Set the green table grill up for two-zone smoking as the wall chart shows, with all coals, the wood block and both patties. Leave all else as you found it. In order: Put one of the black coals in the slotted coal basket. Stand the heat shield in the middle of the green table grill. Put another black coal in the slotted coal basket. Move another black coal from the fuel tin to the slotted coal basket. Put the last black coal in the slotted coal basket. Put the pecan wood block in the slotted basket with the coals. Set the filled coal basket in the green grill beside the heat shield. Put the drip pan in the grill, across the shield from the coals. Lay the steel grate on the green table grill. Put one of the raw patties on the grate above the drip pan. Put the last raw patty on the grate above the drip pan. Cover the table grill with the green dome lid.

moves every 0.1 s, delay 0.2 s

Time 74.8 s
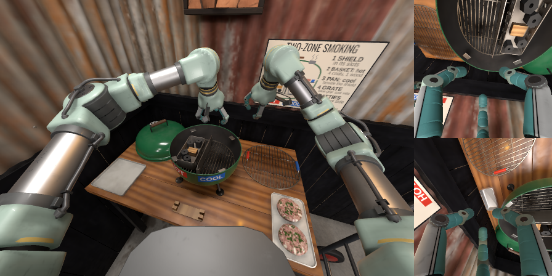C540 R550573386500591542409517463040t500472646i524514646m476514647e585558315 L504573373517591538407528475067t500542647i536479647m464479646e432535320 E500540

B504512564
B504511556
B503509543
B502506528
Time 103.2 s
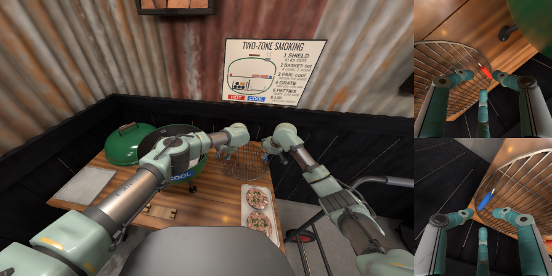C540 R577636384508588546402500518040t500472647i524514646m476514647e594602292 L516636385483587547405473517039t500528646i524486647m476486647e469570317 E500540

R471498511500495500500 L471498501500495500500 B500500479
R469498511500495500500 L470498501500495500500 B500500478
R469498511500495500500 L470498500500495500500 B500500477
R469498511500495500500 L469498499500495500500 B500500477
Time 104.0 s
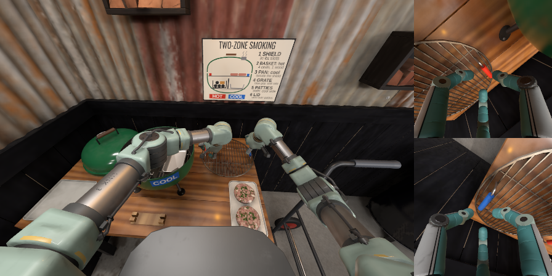C540 R556636393502588547400500506040t500472647i524514646m476514647e581600302 L495635386478586545404472506039t500528646i524486647m476486647e451569321 E500540

R474498506500496500500 L475498497500495500500 B500500482
R477498505501496500500 L478498498500496500500 B500500484
R480498504500497500500 L481499497500497500500 B500500486
R484499503500497500500 L485498497500498500500e492497501 B500500489
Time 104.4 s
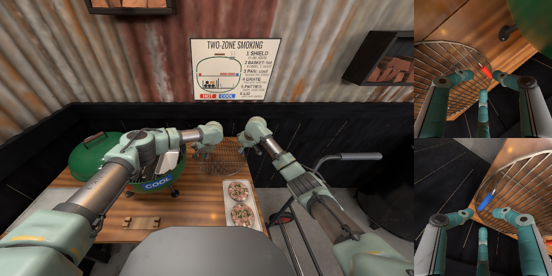C540 R546636396500588547400500499040t500472647i524514646m476514647e574599305 L486635386475586544404472499039t500528646i524486647m476486647e443569321 E500540

R487498502 L488498498500498500500 B500500492
R492498500 L492498498 B500500495
R495498499 L495499498500499500500
hold
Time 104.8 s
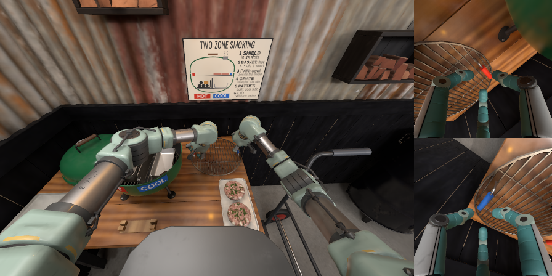C540 R540636398498588547400500496040t500472647i524514646m476514647e570598307 L481635385474586543404472497039t500528646i524486647m476486647e439567321 E500540

hold
hold
R500507499 L497501507
R500516500 L494504515
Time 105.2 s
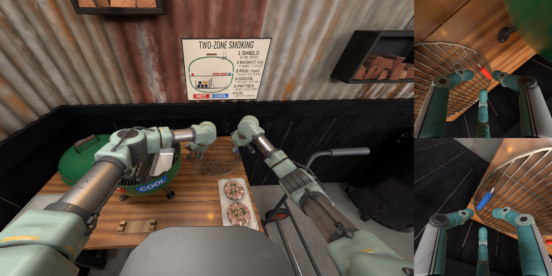C540 R539636398498588547400500496040t500472647i524514646m476514647e570598307 L480636385473586543404472496039t500528646i524486647m476486647e439567321 E500540

R499523499 L492506522
R499522499 L492508522
R500520498 L493511517
R500516498 L495515510
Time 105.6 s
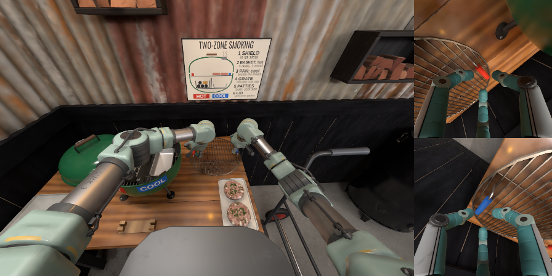C540 R539642398498588547400500496040t500472647i524514646m476514647e569600306 L478638392473587542404472496039t500528646i524486647m476486647e443570321 E500540

R500509498 L498517504
R499503499 L498518500
L499516498500500500500
Rt500504500i497498500m504498500 L499513498t500496500i497503500m504502500
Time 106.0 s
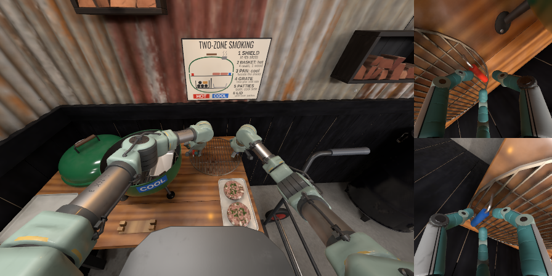C540 R539648398498588547400500496040t500472647i524514646m476514647e568601305 L476644396473587542404472496039t500528646i524485647m476486647e447574320 E500540

R499499498t500512500i490494500m510494500 L499508498t500488500i490506500m511506500
Rt500512500i490494500m511494500 L499503498i489506500m511506500
Rm507496500 Lt500496500i497502499m503501499
Rt500503497i495497496m505497496 Lt500493497i490506495m510506495
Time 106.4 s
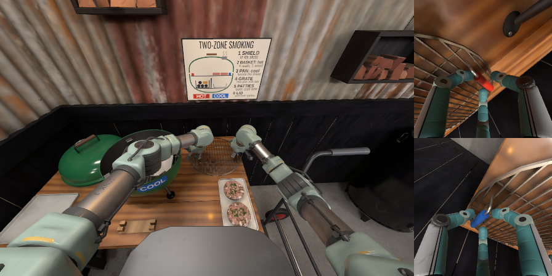C540 R539648398498588547400500496027t500479647i519511647m481511647e568601305 L476649396473587542404472496026t500520647i519489647m482489647e448577319 E500540

Rt500509494i488493492m512493491 Lt500485492i482511489m519511488
Rt500513491i485492489m516490488 Lt500485493m518511490
Rt500517490i485491489m515490489 Li489507493m512510492
R499495498t500517490m510490493 L500495498t500486493i489506493m509510493
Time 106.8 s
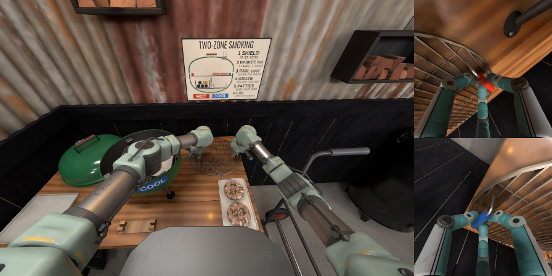C540 R539649398498588547400500496010t500483645i509505642m491507642e568602305 L476649396473587542404472496006t500515645i507496642m494493643e448577319 E500540

R499488498t500519490i486491491m510489493 L500488497m508509494
R499479498i485494491m515491489 L500478497t500485493i488506493m510510493
R499466499m516491489 L500466498t500484492i487507492m511511492
R498456499t500515492i484493489m517491488 L501456498t500485492i486507491m515511489
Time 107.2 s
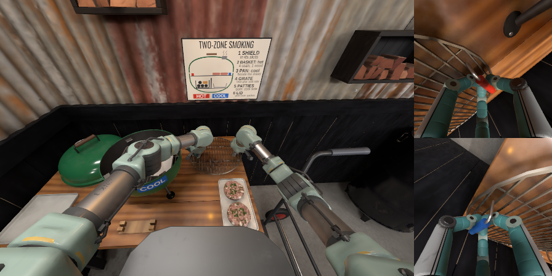C540 R539647398498588547400500496000t500490641i505501639m495503640e569601305 L476648395473587542404472496003t500514645i506497642m495494642e447575319 E500540

R498446499 L501448498e493470506
R498442498i483493489m517491488 L501442497t500488494i488504493m513509491
R498439498 L501439497t500490495i490503495m511508493
R498439498 L501439497t500491496i491502496m509507494
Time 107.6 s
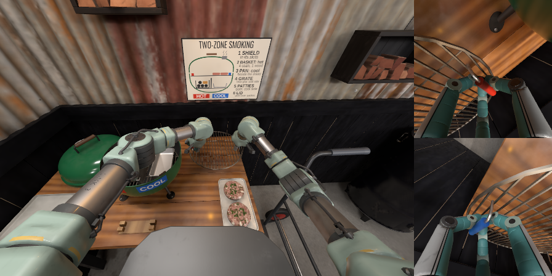C540 R540632398498588547400500496000t500491642i506500640m495502640e570595308 L476632396473586542404472496000t500511644i505500641m495496642e442565321 E500540

R498438498t500515492i484494489m516491488 L501439498t500491496i492502496m508506495
R497438498t500514492i485494490m516491489 L500439498t500492497i494501497m507505496
R494439496t500514493i485495491m515492490 L497439496t500494497i495500498m505504497
R488442493t500513493i486495492m514492490 L491442493t500495498i497499500m504504498
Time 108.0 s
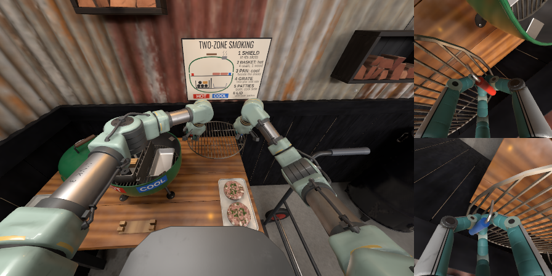C540 R540611398498588547400500496000t500491643i505500640m495502641e570585313 L476611396473587542404472496000t500511645i506500642m495496643e439553322 E500540

R475450487t500513493i487495492m513493491 L478451487t500497498i499498500m502502499
R463461481t500511494i488496493m512493492 L466462481t500498499i501497501m500502500e463475494
R452477477t500510495i490497495m511494494 L455477476t500499499i502497501m499501500
R448488474t500509495i491498495m509495494 L450489474t500499500i502497502m498500501
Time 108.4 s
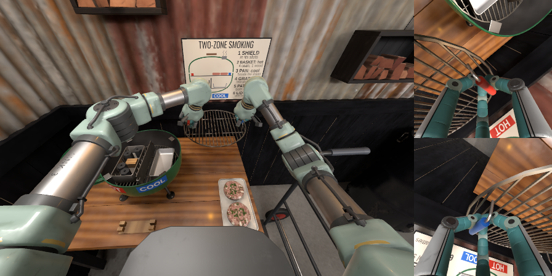C540 R534592395498588547400499496000t500490644i506500641m495503642e566576317 L471592393473587542404472496002t500513646i507498643m494495644e430542321 E500540

R446496473t500509496i492498496m509495495 L448496473m498500501
R447498473t500508497i493499497m507496496 L448498473
R448498473500499500500t500507497i494499497m506496496e468500502 L449498473i501499500
R448498473t500506497i495500498m505497497e471494503 L449499472t500498498m498500500
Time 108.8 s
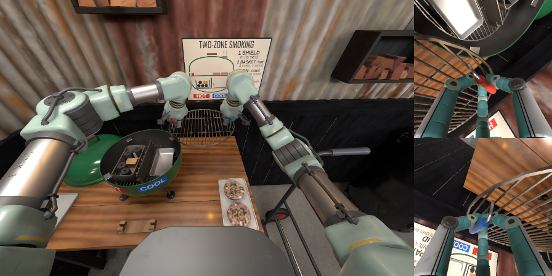C540 R516588387498588547400500496000t500490644i506501642m495503643e558575319 L453588384473586543404472496007t500515647i509495645m492495645e409539316 E500540

R448498473t500505498i497501499m503498498e474489503 L449498473500499500500t500498499i502499501
R449499473t500503499i498502501m502499500 L449499473i502499501
R450499473500500500500t500502499i499502501m501499500 L450499473t500495498i499500499m501501499
R450499474t500502499i500502501m499500500 L450499473t500493497i497502498m503502498
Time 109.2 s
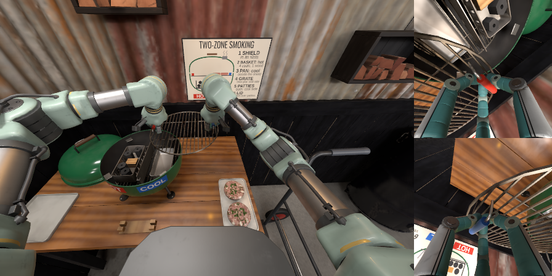C540 R496589378498588547400500495000t500490645i507502642m494504643e548572320 L434589375473586543404473496010t500517647i510495646m491494645e391540306 E500540

R451500474t500501500i501502501m499500501e467487499 L451500474
R453501475t500501500i502503501m498501501e467487498 L452501475i497501499m503503498
R455503476t500501499i503503501m498501501 L455503475t500494497i498501499m503503498
R457505477t500501499i503502501m498501501e466493494 L457504476
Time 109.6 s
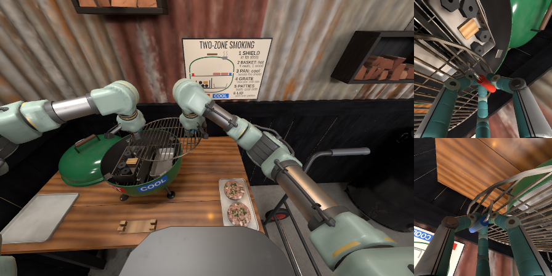C540 R477590369498588547400500495004t500487646i508504644m493504645e537568320 L415590366473586543404473496007t500515647i508496644m492494645e376542293 E500540

R462506479t500500499i503502502m496502502e470492494 L461505479
R468505482t500501500e473493494 L467505482
R476504486m498501501 L476504486i499501499m503504498
R483502490 L484501490t500494497i498501499
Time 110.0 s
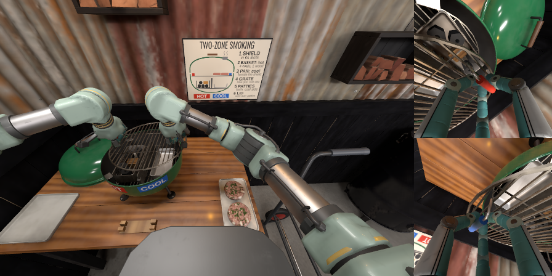C540 R462592361498588547400500496011t500485647i511506646m490506646e526565318 L399593358474587542404473496005t500514646i507496644m492494644e366546281 E500540

R492500494t500504498 L493499494
Rt500505498 L498498496
Rt500505498
Rt500505498
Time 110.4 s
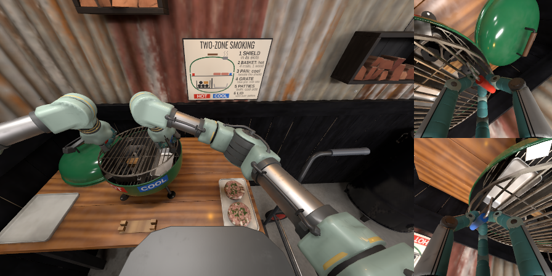C540 R455594359498588547400500496013t500484648i512507647m489507647e522564317 L393594355473587542404473496005t500514646i507497643m493494644e363547277 E500540

Rt500506498
Rt500506497
Rt500506497
Rt500506497
hold
